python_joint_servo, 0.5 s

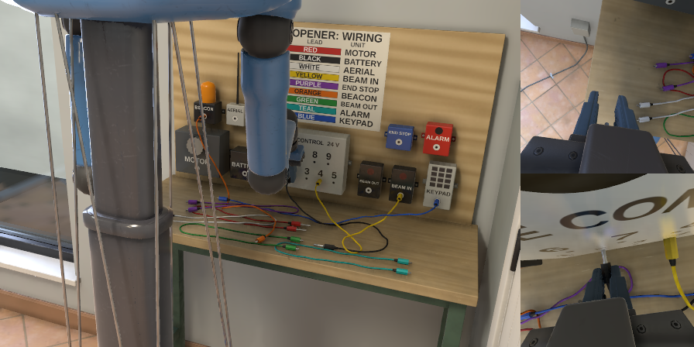R joints -11 11 96 -4 -84 11, 579 -137 107, 40 0 -92, -1 -100 -1, 13. L joints 26 -16 140 10 -103 -21, 366 312 185, 39 0 -92, 0 -100 0, 26. Torso joints 778. Base. Camera -986 -597 699, 89 32 -34, 35 -94 3
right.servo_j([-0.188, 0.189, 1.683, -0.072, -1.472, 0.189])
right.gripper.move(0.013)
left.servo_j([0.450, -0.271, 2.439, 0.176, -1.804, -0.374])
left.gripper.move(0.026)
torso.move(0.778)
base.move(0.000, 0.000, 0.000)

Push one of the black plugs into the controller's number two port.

right.servo_j([-0.177, 0.257, 1.586, -0.068, -1.441, 0.181])
right.gripper.move(0.000)
left.servo_j([0.441, -0.262, 2.429, 0.172, -1.805, -0.368])
